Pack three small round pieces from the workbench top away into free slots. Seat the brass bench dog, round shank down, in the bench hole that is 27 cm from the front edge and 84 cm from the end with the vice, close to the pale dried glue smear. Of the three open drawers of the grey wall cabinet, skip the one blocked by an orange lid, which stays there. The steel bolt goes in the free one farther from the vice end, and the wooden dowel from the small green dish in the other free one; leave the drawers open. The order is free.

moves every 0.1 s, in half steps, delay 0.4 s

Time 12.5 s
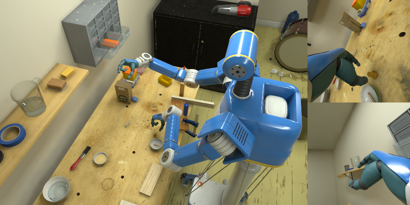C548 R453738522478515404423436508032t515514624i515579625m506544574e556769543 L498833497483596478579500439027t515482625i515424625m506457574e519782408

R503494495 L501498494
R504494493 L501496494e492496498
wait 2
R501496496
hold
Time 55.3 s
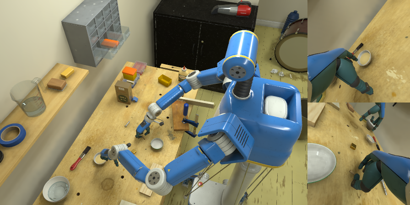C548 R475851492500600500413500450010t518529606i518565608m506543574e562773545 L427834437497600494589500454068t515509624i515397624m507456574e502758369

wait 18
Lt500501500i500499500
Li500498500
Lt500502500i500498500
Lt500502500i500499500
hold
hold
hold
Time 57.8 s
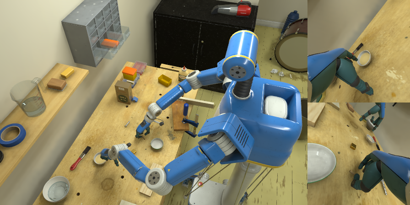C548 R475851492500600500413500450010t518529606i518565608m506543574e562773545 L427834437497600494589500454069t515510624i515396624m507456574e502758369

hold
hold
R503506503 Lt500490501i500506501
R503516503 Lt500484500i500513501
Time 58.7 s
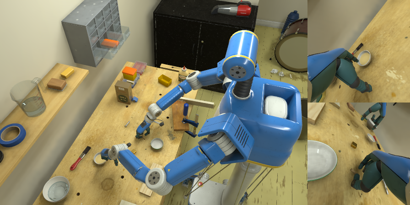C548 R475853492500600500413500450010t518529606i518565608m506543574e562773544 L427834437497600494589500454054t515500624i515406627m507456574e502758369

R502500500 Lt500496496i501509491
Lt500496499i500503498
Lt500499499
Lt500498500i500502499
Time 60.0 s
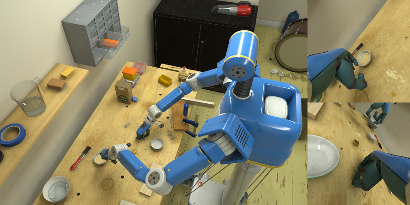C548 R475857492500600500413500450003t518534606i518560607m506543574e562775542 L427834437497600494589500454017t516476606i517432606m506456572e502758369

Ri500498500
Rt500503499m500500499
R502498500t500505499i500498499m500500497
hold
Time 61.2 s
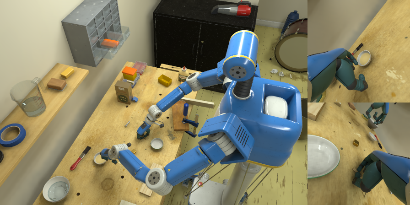C548 R475857492500600500413500450000t518535606i519553608m507544569e562775542 L427834437497600494589500454023t516479607i516427608m506456574e502758369

R502466500
R502442500500504502500
R501422502499506504500t500503499i501495497m500501500
R501404506499512506500
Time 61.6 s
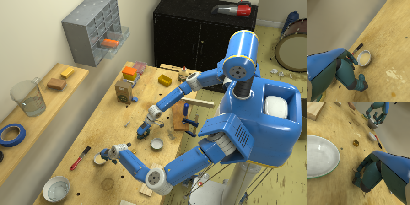C548 R475856492500600500413500450000t518535606i519553608m507544566e562775543 L427834437497600494589500454023t516479607i516427608m506456574e502758369

R497394512498516510500
R494392517497520512500
R493394523499520512500
R490394526499520512500
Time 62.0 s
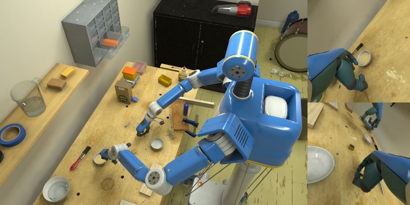C548 R475846492499600500412499452000t518535606i519552608m507544565e563772547 L427834437497600494589500454023t516479607i516427608m506456574e502758369

R487392528497520512500e500474525
R487392528497520512500e497472522
R487394528499520512500e496474518
R487394528499520512500e492474515
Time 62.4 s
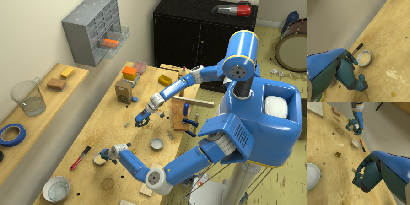C548 R474827495492600499408493462000t518535606i519552608m507544565e568769554 L427834437497600494589500454023t516479607i516427608m506456574e502758369

R487396528499520512500
R487394528497520512500
R488394526497520512500
R487392528499520512500
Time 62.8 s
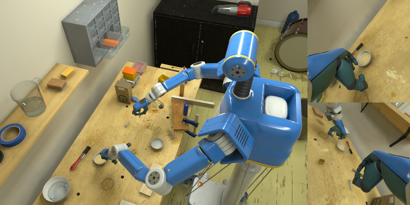C548 R470803501483598500404483478000t518535606i519552608m507544565e568764558 L427834437497600494589500454023t516479607i516427608m506456574e502758369

R488396526499520512500
R488396526499520512500
R488396526497520512500e474460504
R490404524498518510500
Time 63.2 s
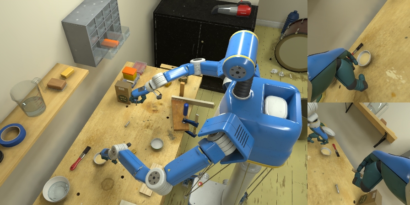C548 R466781507474597501404475492000t518535606i519552608m507544565e566759561 L427834437497600494589500454023t516479607i516427608m506456574e502758369

R491414522500518510500
R492426519500516508500
R494438515498512508500
R497450514499508506500
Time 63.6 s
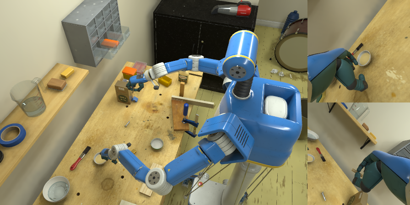C548 R463759513467594505406466507000t518535606i519552608m507544565e561752562 L427834437497600494589500454023t516479607i516427608m506456574e502758369

R498464510501506504500
R501478506501504502500
hold
R502496500
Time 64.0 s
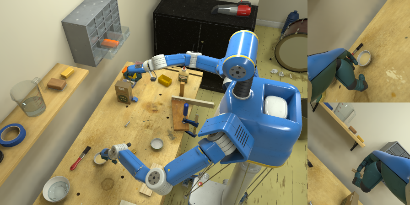C548 R461744517462592507410461517000t518535606i519552608m507544565e557745562 L427834437497600494589500454023t516479607i516427608m506456574e502758369

hold
hold
B500497500
B501490500
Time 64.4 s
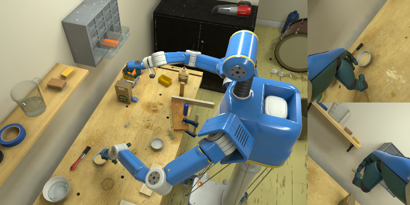C548 R460739519460591509411459520000t518535606i519552608m507544565e556743561 L427834437497600494589500454023t516479607i516427608m506456574e502758369

B502479500
B504467499
B505457499
B505448499
B506442499
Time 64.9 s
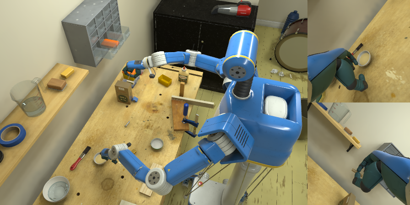C548 R460739519460591509411459520000t518535606i519552608m507544565e556743563 L427834438497600494589500454023t516479607i516427608m506456574e503758371

B507437499
B507435499
B506435499
R500496490500500500500 B507435499
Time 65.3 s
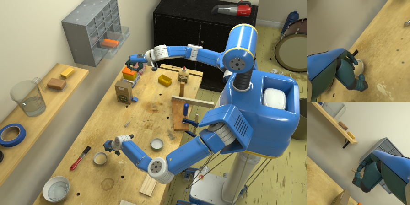C548 R464739536460591510411459520000t518535606i519552608m507544565e561743581 L431835455497600495589500454023t516479607i516427608m506456574e506758389

B507439499
B506444499
B505450499
B504459499
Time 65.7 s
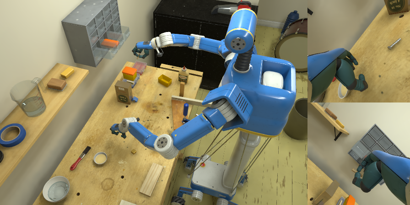C548 R471739566460591509411459520000t518535606i519552608m507544565e567743608 L438834485497600494588500453023t516479607i516427608m506456574e513758416

B503468499
B502479499
B501490499
L499500487
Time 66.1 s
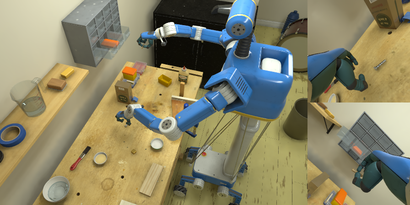C548 R477739591460591509411459521000t518535606i519552608m507544565e573743632 L443834510497600494588500453023t516479607i516427608m506456574e518758440

R497496485
hold
hold
hold
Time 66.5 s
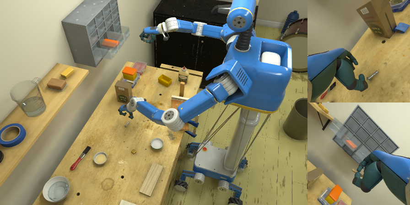C548 R480739602460591509411459521000t518535606i519552608m507544565e575743641 L446834520497600493588500453023t516479607i516427608m506456574e521758450

hold
hold
hold
hold
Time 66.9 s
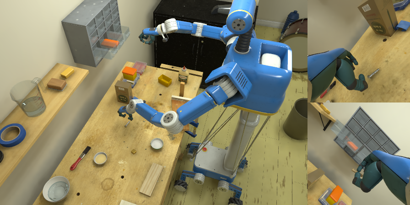C548 R479739599460591510411459521000t518535606i519552608m507544565e575743641 L445835518497600494588500453023t516479607i516427608m506456574e520758450

hold
L501516496
L501534496
L501546496500498500500
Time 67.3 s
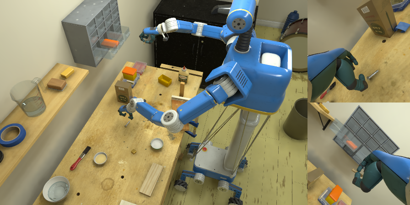C548 R480739601460591509411459521000t518535606i519552608m507544565e576743642 L446834519497600494588500453023t516479607i516427608m506456574e520758450

L501546496
L501542496502498500500
L502530499
L502514499
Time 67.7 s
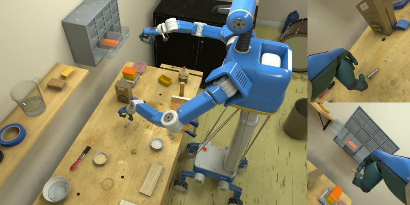C548 R480739600460591509411459521000t518535606i519552608m507544565e576743642 L446838519497600494588500453023t516479607i516427608m506456574e521759452

hold
L502498499
hold
hold
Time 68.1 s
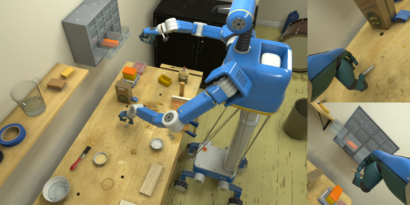C548 R479739600460591509411459521000t518535606i519552608m507544565e576743642 L445847518498600495589500454023t516479607i516427608m506456574e522764455

L502516500t501495500i501505500
L502534499
L502542499i501505500
L502534500i500505500
L504518501t500498500i500505500
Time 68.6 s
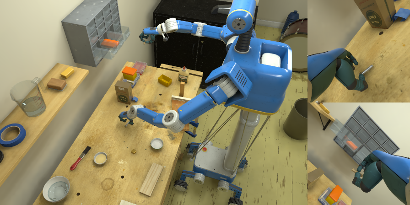C548 R479739600460591509411459521000t518535606i519552608m507544565e576743642 L445848518497600495589500454023t516479607i516427608m506456574e522764456

Lt499503500i500505500
Li500505500
Li501505500
Li501505500
